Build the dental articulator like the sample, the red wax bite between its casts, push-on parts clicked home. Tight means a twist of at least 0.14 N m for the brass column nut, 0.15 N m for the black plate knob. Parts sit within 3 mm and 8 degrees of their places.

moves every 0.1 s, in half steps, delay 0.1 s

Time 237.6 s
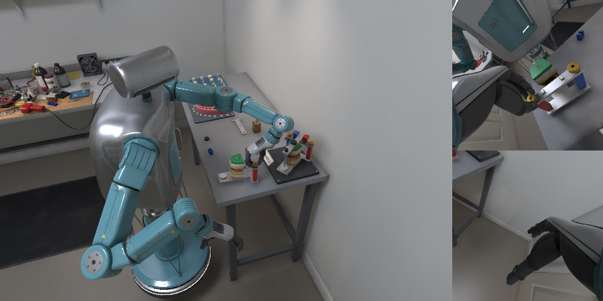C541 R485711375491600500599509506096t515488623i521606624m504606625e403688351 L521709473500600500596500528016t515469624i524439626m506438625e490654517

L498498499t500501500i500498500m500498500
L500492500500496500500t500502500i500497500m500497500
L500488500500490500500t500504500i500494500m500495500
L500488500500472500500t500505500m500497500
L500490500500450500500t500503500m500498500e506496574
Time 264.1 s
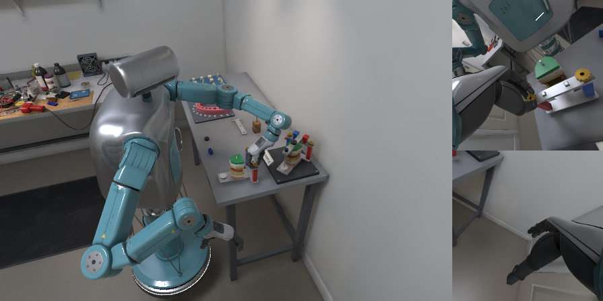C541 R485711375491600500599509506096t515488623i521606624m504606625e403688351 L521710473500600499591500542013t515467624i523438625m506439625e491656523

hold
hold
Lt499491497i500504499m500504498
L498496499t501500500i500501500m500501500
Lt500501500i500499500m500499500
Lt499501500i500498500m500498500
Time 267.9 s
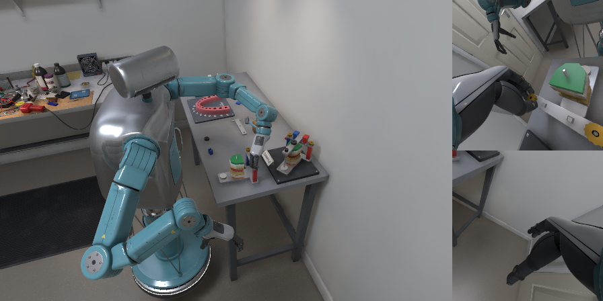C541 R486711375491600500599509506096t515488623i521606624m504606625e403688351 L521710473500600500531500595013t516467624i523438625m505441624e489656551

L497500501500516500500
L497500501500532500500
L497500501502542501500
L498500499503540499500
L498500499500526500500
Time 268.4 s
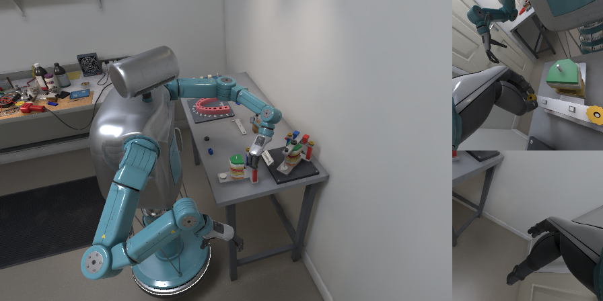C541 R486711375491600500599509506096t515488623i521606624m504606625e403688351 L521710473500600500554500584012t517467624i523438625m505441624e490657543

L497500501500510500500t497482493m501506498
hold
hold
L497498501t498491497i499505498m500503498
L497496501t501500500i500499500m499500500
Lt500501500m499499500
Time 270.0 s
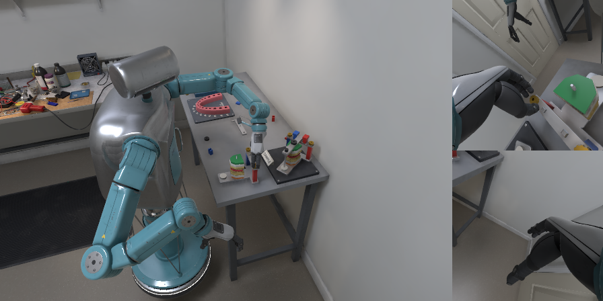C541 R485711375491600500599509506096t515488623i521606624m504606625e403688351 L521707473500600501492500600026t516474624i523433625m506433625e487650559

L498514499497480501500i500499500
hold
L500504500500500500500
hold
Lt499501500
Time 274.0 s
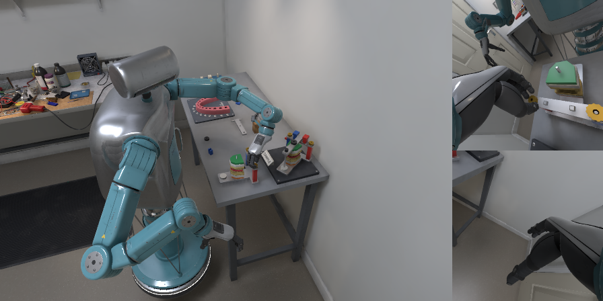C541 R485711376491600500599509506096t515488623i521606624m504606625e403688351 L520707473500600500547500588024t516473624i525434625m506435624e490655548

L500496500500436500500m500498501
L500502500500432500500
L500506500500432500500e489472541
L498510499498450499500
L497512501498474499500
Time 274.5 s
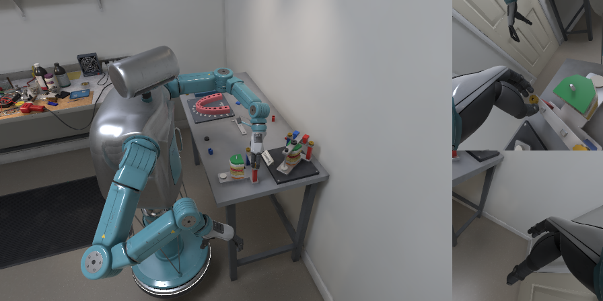C541 R485711376491600500599509506096t515488623i521606624m504606625e403688351 L521708473500600500492500600027t516474624i524432625m506432625e487650559

L499510502500490500500
hold
L500504500t500502501
hold
hold
L500502500t500497501i500505500m500505500
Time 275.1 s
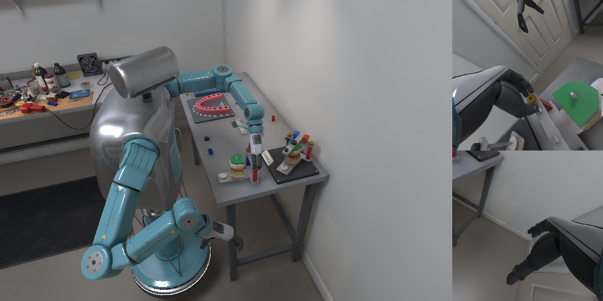C541 R485711375491600500599509506096t515488623i521606624m504606625e403688351 L520709473500600500484500599025t515472624i524432625m506432625e486650560

L501504498
Lt500496500i500505500m500505500
Lt500495500i500505500m500505500
L501500498500512500500t500494498i500502499m500502499
L501500498500532500500t501486496i499506498m500506497
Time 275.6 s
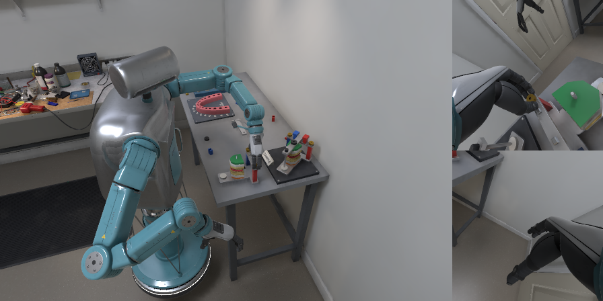C541 R485711375491600500599509506096t515488623i521606624m504606625e403688351 L520710473500600500488500599016t516469625i524438626m506438626e487651559

L500500500499544502500t502478491i498509496m500509495
L500500500499548502500t501478492i498510497m500510496
L499500497500550500500t500478492i498511497
L499498497500554500500t499479492i498511496e509508458
L498500499500542500500t497479492
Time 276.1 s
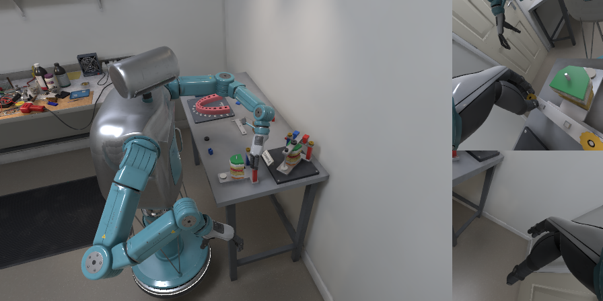C541 R486711376491600500599509506096t515488623i521606624m504606625e403688351 L521710473500600500530500595012t520466624i523438625m506440625e489656551

L496500498500522500500
hold
hold
L503500499500502500500t495480492i499508498
L502500501500514500500t496479492
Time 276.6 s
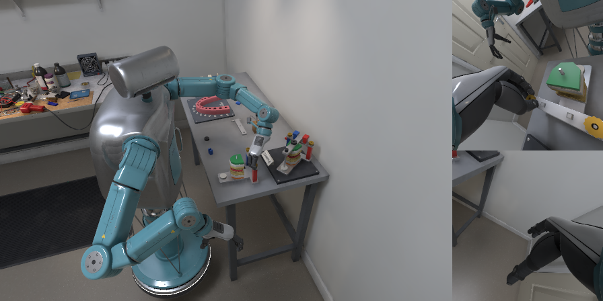C541 R485711376491600500599509506096t515488623i521606624m504606625e403688351 L520710473499600500540500592012t519466624i523440624m506439625e489656548

L500500500501526498500t495479492m499510496
L501500498501534498500
L501500498500534500500
L501500498500522500500
hold
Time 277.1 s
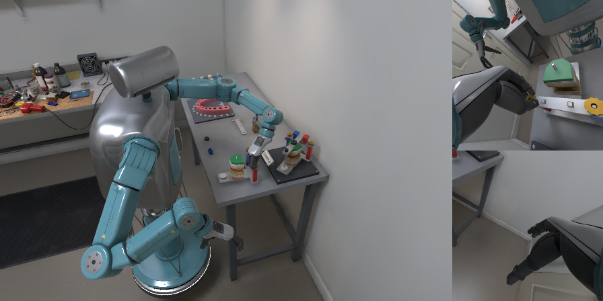C541 R485711376491600500599509506096t515488623i521606624m504606625e403688351 L520710473500600500561500579010t520465624i523441625m505439625e491657541

Lt492480491
hold
Lt494485495i499505498m500508497
L501498498t498495499i500502499m500503499
Lt500501500i500499500m500499500
L503498499t500501500i500499500
Lt499501500i500498500m500498500
Lt499502500i500498500m500497500
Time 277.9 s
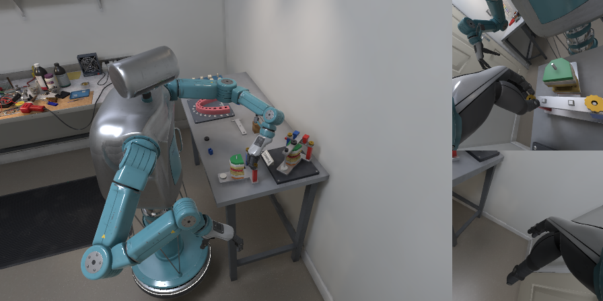C541 R485711375491600500599509506096t515488623i521606624m504606625e403688351 L520710473500600500561500579015t521468624i524439625m505437625e491657541

Lt499504500i500496500m500496500
L500496500
L500490500t499503500m500499500
L500478500t497502500m501500500
L500468500t496501500i500499500m501500500
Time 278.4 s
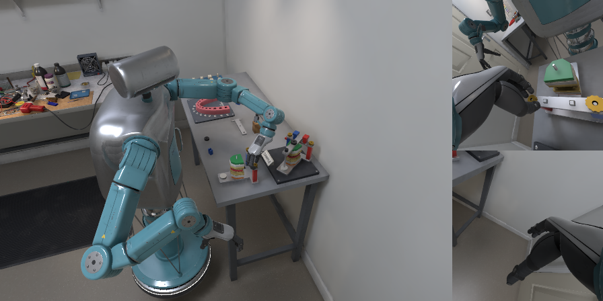C541 R485711375491600500599509506096t515488623i521606624m504606625e403688351 L521707473500600500561500579023t520472624i524435625m505434625e491656541

L500456500t496501500i500498500m501499500e503470503
L500448500
L500452500
L500464500t499501500
L500480500
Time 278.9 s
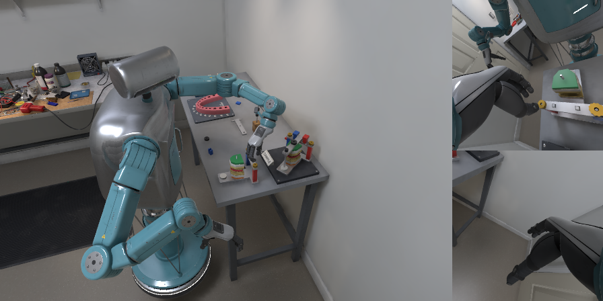C541 R485711375491600500599509506096t515488623i521606624m504606625e403688351 L521696473500600500561500579025t516473624i524433625m506433625e491649542

L500492500
hold
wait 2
B497507495
B493519487
B489533478
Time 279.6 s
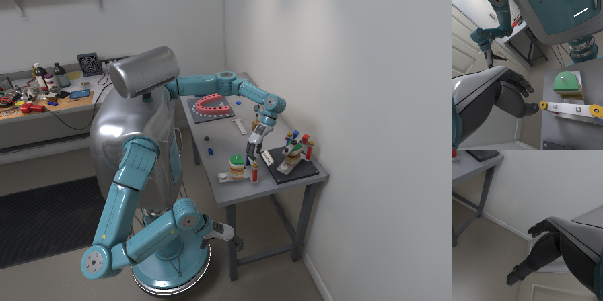C541 R484711376491600500599509505096t515488623i521606624m504606625e400688354 L520695473500600500562500578026t515473624i524433625m506433625e491649543

B485545470
B482553465
B481556462
B482556463
B484552465
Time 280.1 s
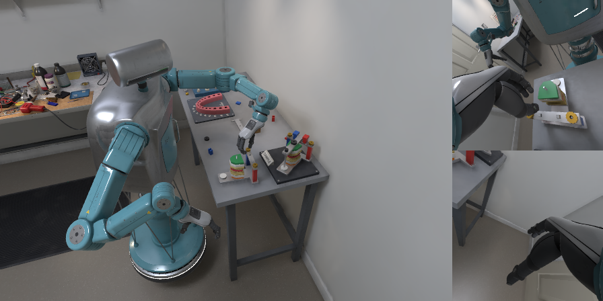C541 R462710393491600501599509492096t515488623i521606624m504606625e375688383 L510695485500600500571500570026t515473624i524433625m506433625e490649559

B486544470
B489532478
B493519487
hold
hold
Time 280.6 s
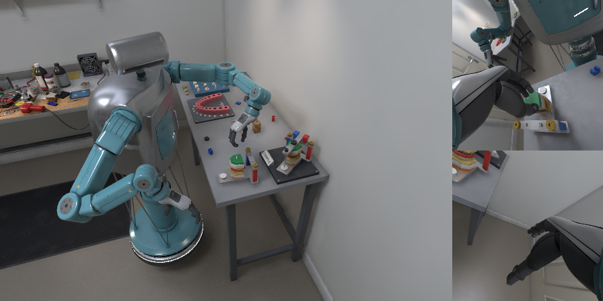C541 R448710407492600501598509484096t515488623i521606624m504606625e363688400 L504695494500600500577500564026t515473624i524433625m506433625e491649567

B500500500
Lt500502501i500497502m500502499
Lt499512502i498486503m499511492
Lt500525502i497473502m499519475
Lt500533499i493468498m500521458
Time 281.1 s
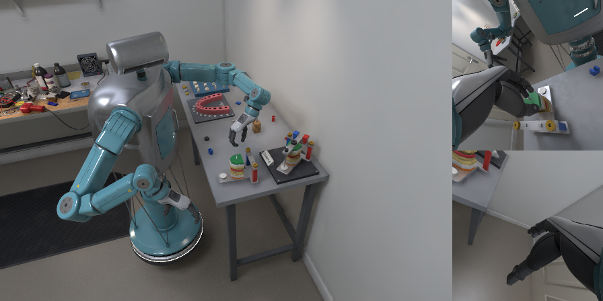C541 R448710407491600502598509484096t515488623i521606624m504606625e363688400 L504695494500600500577500564033t515480626i523424628m505440620e491649567

Lt500527496i494476495m502512462
Li495488496m501502478
Lt500507498m500500491
Lm500500496
hold
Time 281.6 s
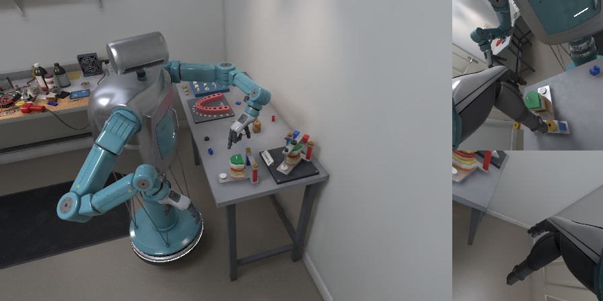C541 R448711406491600502598509484096t515488623i521606624m504606625e363688400 L504695494500600500577500564070t515512623i516397625m506456576e491649567

L494504504500504500500t500490502i499506501
L483514515500514500500t500484502i499512501
L468526530500530500500t500484501i500511500
L452538543500552500500t500488500i500507499
L442544549500568500500t500490499i500507499
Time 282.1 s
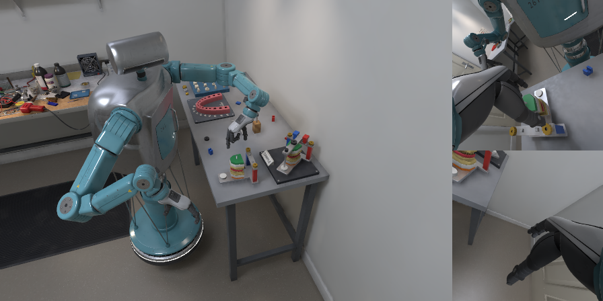C541 R448711407491600502598509484096t515488623i521606624m504606625e363688400 L499699498500600500586500551049t515496625i515409626m506456575e491652570

L442544549500578500500t500487500i500512500e498518499
L445542548502580501500t500487500i500512500e499512493
L446542547502582501500t500489500i500512500e498514488
L446542545502582501500t500499500i500503500e498516490
L446540547502582501500t501486497i502516497m500500498e497516492
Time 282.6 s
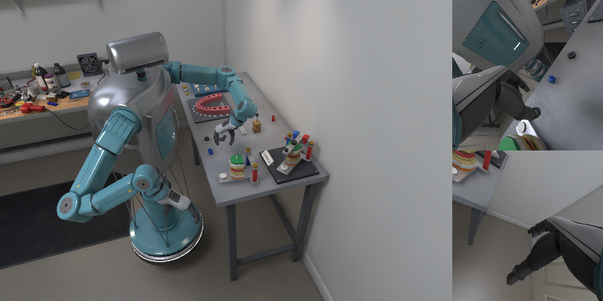C541 R448711407491600502598509484096t515488623i521606624m504606625e363688400 L484710511500600500598500481024t515480624i515425625m506456574e490657569

L445542548500580500500t501500500i500504500m499500500e498508495
L442544549500578500500t500501500i500501500m500500501e501494498
L446546547502568501500t501487497i501513497m500500499e501498498
L460542533502548501500t499501500i499499500m501500500
L477532519500528500500t500495499i500505499m500500499
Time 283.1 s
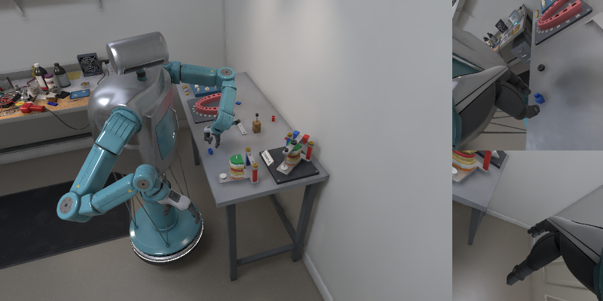C541 R448711406491600502598509484096t515488623i521606624m504606625e363688400 L470722523500600500564500423009t516471623i516437624m506456574e490658569

L492516508500512500500t499507502i499492502m500500501
hold
hold
Li500498500
L498506499i499500500
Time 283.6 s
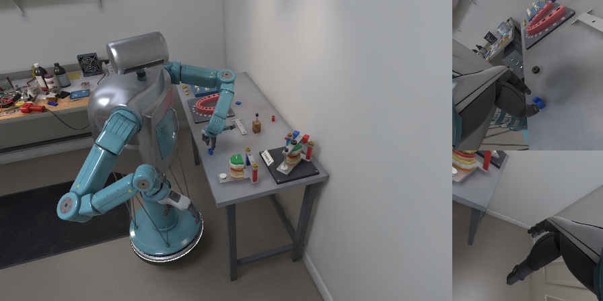C541 R448711407491600502598509484096t515488623i521606624m504606625e363688400 L468725525500600500558500418018t515476624i515430625m506456574e490660568

L498522499500502500500i500501500
L500534500
L502534501t500499500
L502526501
hold
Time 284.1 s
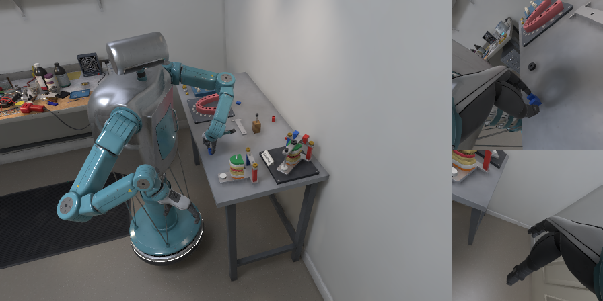C541 R448711407491600502598509484096t515488623i521606624m504606625e363688400 L468732525500600500557500418017t515476624i515431625m506456574e489664568

hold
L500500500
hold
Lt500495500i500504500
Li500505500
Lt500495500i500505500
Lt501491498i501509498m500500499
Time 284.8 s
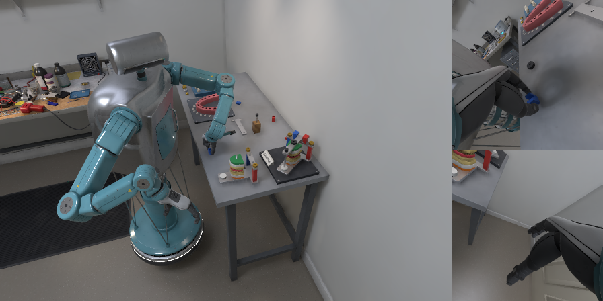C541 R448711407491600502598509484096t515488623i521606624m504606625e363688400 L468732525500600500557500418011t515472624i515434626m506456574e489664568

Lt502479493i503520493m500500497
Lt503476491i504523491
Lt502479492i503521492m500500497
Lt502481493m500500497
Lt502482494i502519493m500500497
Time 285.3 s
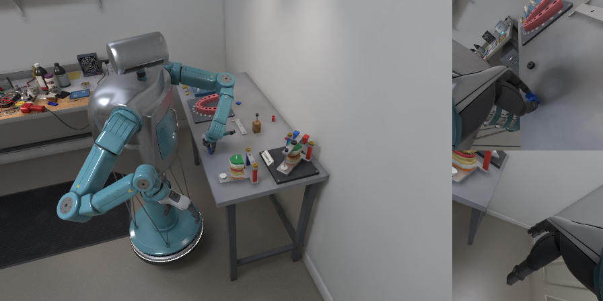C541 R448711407491600502598509484096t515488623i521606624m504606625e363688400 L468732525500600500557500418006t515468624i516437625m507456571e489664568

Lt501484495i503517494m500500497
Lt501486496i502515495m500500497
Lt501488497i502513496m500500497
Lt501489497i502512497m500500497
L500492500500498500500t501491497i502510497m500500497
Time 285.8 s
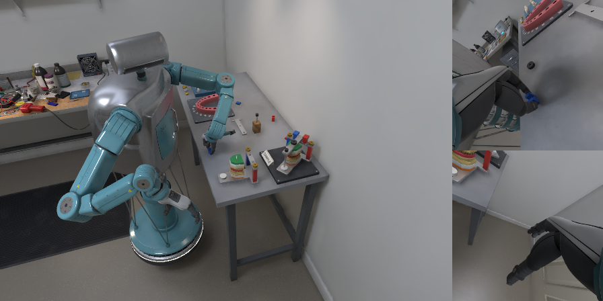C541 R448711407491600502598509484096t515488623i521606624m504606625e363688400 L468732525500600500557500418007t515469624i515437625m507456566e489664568

L500474500500492500500t501492498i502508498
L500456500500478500500t501494498i501507498m500499498
L500442500500454500500t501492498i501508498e507472531
L500436500500434500500t501491498e506468548
L501436498499422502500t501489497i501510497e504472558
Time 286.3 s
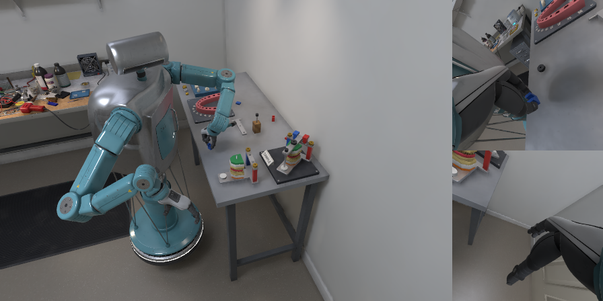C541 R448711406491600502598509484096t515488623i521606624m504606625e363688400 L468720525501600500579499439008t515469624i516437625m507455563e490658574

L503440497499418502500e500476563
L509446495500418500500t501491498i501509497e495478563
L515452491500420500500e492480560
L521460487499420502500e491482557
L525466482499418502500e488484554
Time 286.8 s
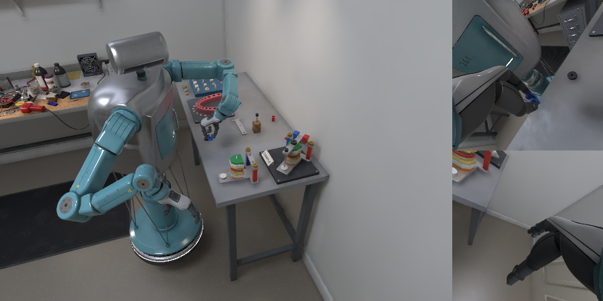C541 R448711407491600502598509484096t515488623i521606624m504606625e363688400 L471707523500600500600500509008t515469624i515437625m507455563e489652590

L530472480500418500500e487484551
L531476478500418500500e486484548
L533482477500418500500e487486542
L536486476500418500500e486482538
L533490477500420500500e486480533
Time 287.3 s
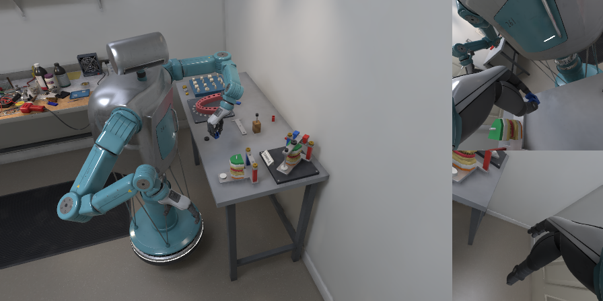C541 R448711407491600502598509484096t515488623i521606624m504606625e363688400 L479701517500600501566499575008t515469624i515437625m507455563e485648602

L533492477498418499500e487476525
L534494475498418499500e490472518
L536496476498418499500e495468507
L534498475499418502500
L534500475499418502500
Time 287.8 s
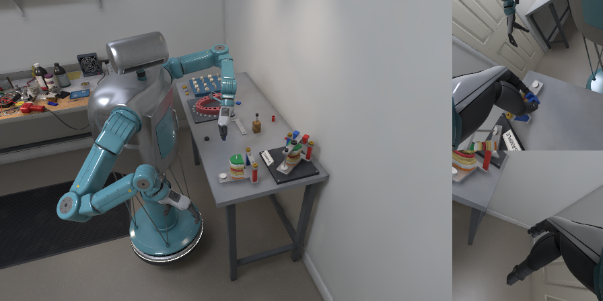C541 R448711407491600502598509484096t515488623i521606624m504606625e363688400 L489699511500600500498500600008t515469624i515437625m507455563e483640605

L535500474500418500500
L537500474498418499500
L539498473498416499500
L539500473498416499500
L540500471500416500500e521504424
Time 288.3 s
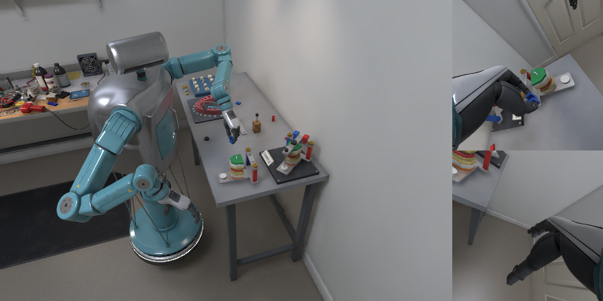C541 R448711407491600502598509484096t515488623i521606624m504606625e363688400 L498699504500600500431500572008t515469624i515437625m507455563e487640594

L543500470500416500500e518498412
L546500467501416498500e514496406
L549502466501418498500e508504399
L550508464501422498500e501510399
L544514467500430500500
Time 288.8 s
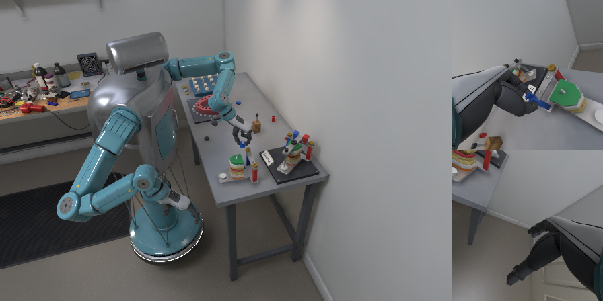C541 R448711407491600501598509484096t515488623i521606624m504606625e363688400 L511700495500600500400500506008t515469624i515437625m507455563e490640570

L532522476500446500500
L521522487500466500500
L509514495501484498500
hold
hold
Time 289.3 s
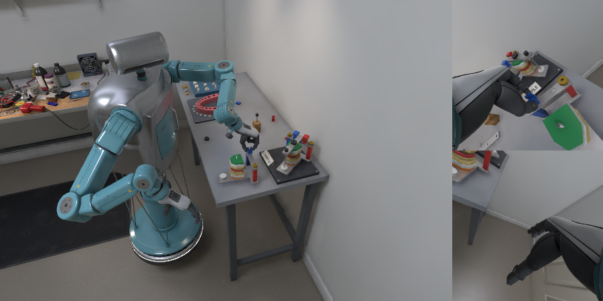C541 R448711407491600502598509484096t515488623i521606624m504606625e363688400 L516704492501600500403501478008t515469624i515437625m507455563e489644559

L501504503
L503506503499502502500
L502510501
L500514500
L500516500
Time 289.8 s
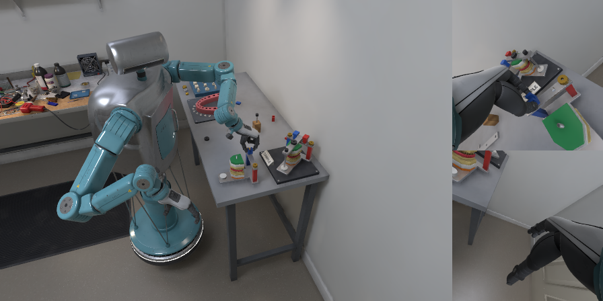C541 R448711407491600502598509484096t515488623i521606624m504606625e363688400 L516706492500600500402500479008t515469624i515437625m507455563e489645559

L500514500
L500510500
hold
Lt500489497i501510497
hold
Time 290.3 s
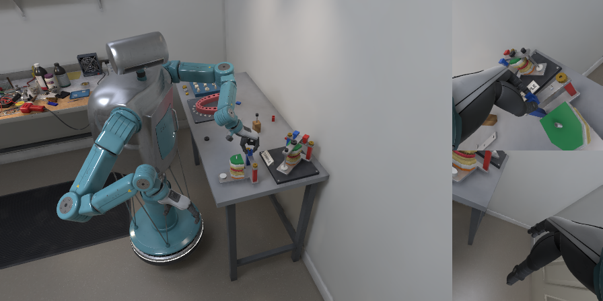C541 R448711407491600502598509484096t515488623i521606624m504606625e363688400 L516707492500600500402500479008t515469624i515437625m507455563e489646559

Lt501485495i502514496m500500501
Lt503473489i505526489
Lt505463481i507536481
L498508499t505463482
L498512499
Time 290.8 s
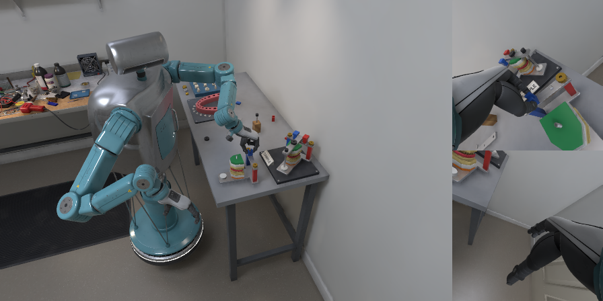C541 R448711407491600502598509484096t515488623i521606624m504606625e363688400 L516707492500600500402500479006t515467623i516437625m507455563e489646559

L498518499t505465483m500500499
L498522499t505467484i506534483
L497528501t504470486i505531485
L497532501t504471488i505530487
Lt505472488i505529487
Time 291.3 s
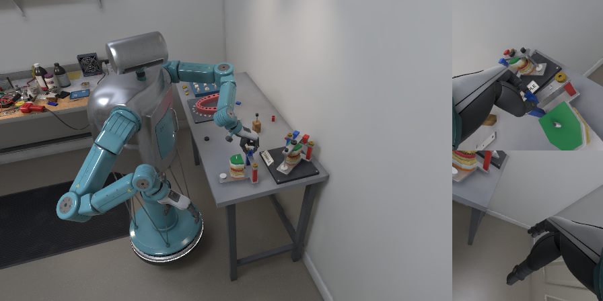C541 R448710407492600501598509484096t515488623i521606624m504606625e363688400 L516708492501600499402501478006t514467623i516437625m507455563e489647559

Li505529487
L498522499
L499514502t505471488
L500508500t505470487i506531486
L500506500
L500504500
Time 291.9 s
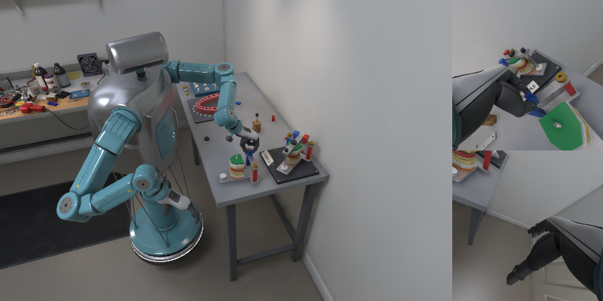C541 R448711407491600502598509484096t515488623i521606624m504606625e363688400 L516708492501600500402501479006t514468623i515438625m507455562e489647559

Le500494500
Li506530486
Lt505471488i506529487
Lt503478492i504522492
L500504500t501492498i501508498
L500500500t500501500i500499500
Lt500501500i500499500
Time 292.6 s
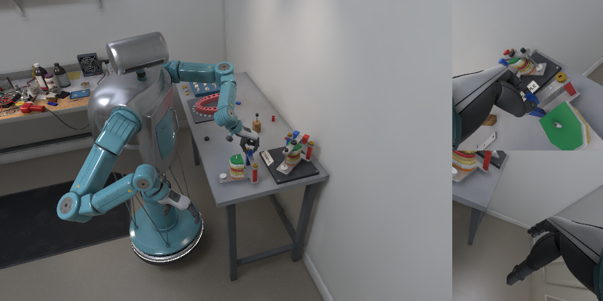C541 R448711407491600502598509484096t515488623i521606624m504606625e363688400 L516708492500600500402500479008t514469624i515437625m507455562e489646559

Lt500501500i500499500
Lt500502500i500498500
Lt501506500i500494500m500500502
L500496500t501507500i500493500m500501506
L500488500t501505500i500496500m500502507
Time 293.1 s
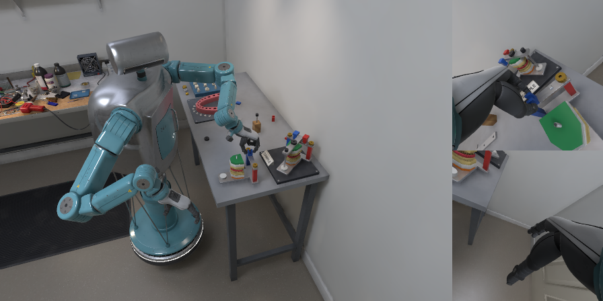C541 R448711407491600502598509484096t515488623i521606624m504606625e363688400 L516707492500600500402500479017t514475624i515430625m507456565e489646559

L500472500i500499500m500501507
L501462507500498500500m499500506
L513464536500490500500
L527478570500482500500
L538500594500474500500e506494568
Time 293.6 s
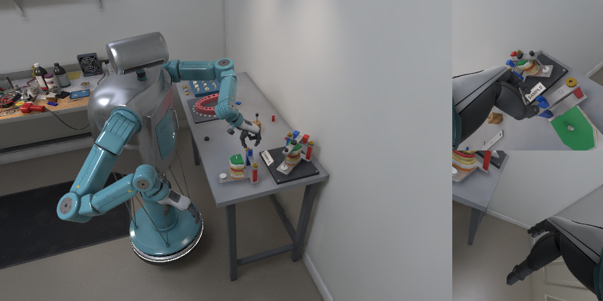C541 R448711406491600502598509484096t515488623i521606624m504606625e363688400 L519700499500600500404500472019t515477624i515429625m506457573e490642565

L543518605500470500500m500500501e504502569
L544526607500466500500e501510570
L543528609500462500500e498516566
L543528609502460501500e495516559
L543526609502458501500e494514552
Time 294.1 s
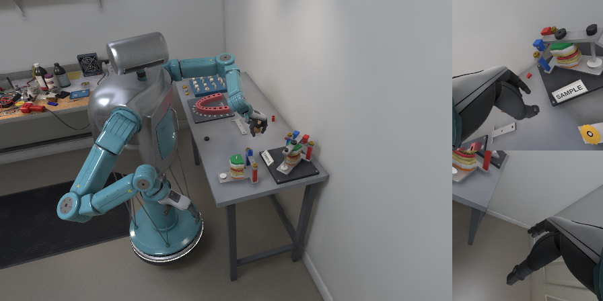C541 R448711407491600502598509484096t515488623i521606624m504606625e363688400 L530706528500600499418500443019t515477624i515429625m506457574e490645583

L544526607500456500500e492514549
L544528607500456500500e493516543
L544528607500456500500e491516537
L542526607500456500500e491516531
L541526608500458500500e494516524
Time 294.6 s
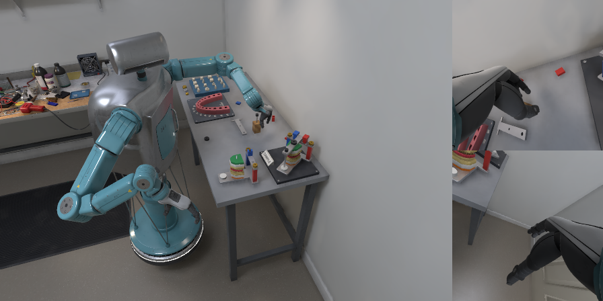C541 R448710407492600502598509484096t515488623i521606624m504606625e363688400 L541713556500600499447499415019t515477624i515429625m506457574e488649594

L543528609503460499500
L544526607503462499500
L542526607500464500500
L541526604501470498500
L538526594501476498500
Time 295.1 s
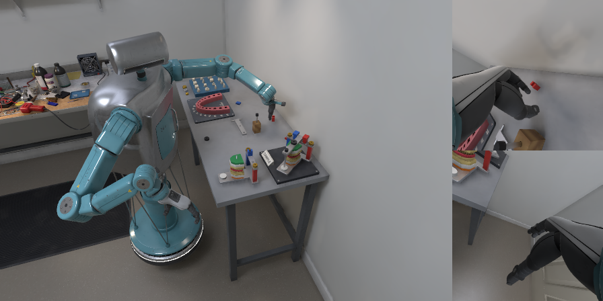C541 R448711407491600502598509484096t515488623i521606624m504606625e363688400 L552720585500600500478499402019t515477624i515429625m506457574e486654598

L530526569501484498500
L518526545501490498500
L507518520
L502506505500498500500
Le502492494
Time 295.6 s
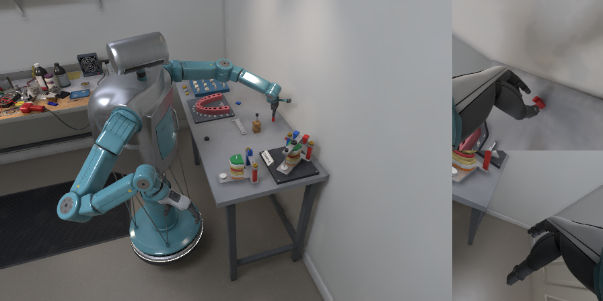C541 R448711407491600502598509484096t515488623i521606624m504606625e363688400 L557725596500600500487500401019t515477624i515429625m506457574e487658596

hold
hold
hold
L502516501t501499500i500501500
L502532501t501494499i501507499m500499499
